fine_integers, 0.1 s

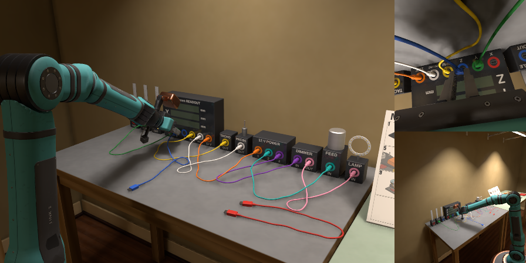R 695 449 61, 76 28 -59, -34 94 0, 16. Camera 23 -783 561, 50 80 -34, 84 -54 -3
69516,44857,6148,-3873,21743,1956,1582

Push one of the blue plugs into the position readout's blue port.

71306,45913,4541,-3829,21576,1954,0
